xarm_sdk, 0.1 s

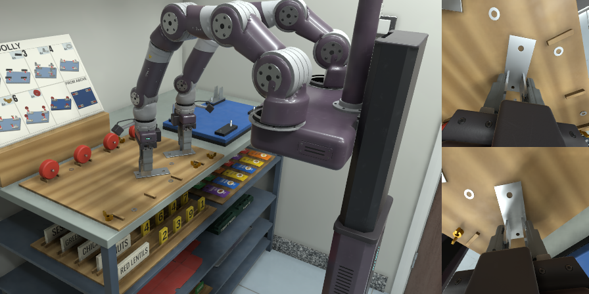R 498 -66 45, 0 0 -100, 82 -57 0, 36. L 503 135 46, 0 0 -100, -79 61 0, 36. Base. Camera -252 1005 634, 45 -79 -42, -86 -51 5
right.set_servo_cartesian([497.7, -65.7, 45.4, 179.9, -0.1, 54.9])
right.set_gripper_position(324)
left.set_servo_cartesian([503.0, 135.1, 46.3, 179.8, 0.1, -127.6])
left.set_gripper_position(322)
base.move(0.0, 0.0, 0.0)

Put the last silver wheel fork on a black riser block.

right.set_servo_cartesian([497.6, -66.2, 50.8, 179.7, -0.1, 55.0])
right.set_gripper_position(258)
left.set_servo_cartesian([503.1, 135.4, 50.7, 179.8, 0.1, -127.6])
left.set_gripper_position(258)
base.move(0.1, -0.2, 0.0)
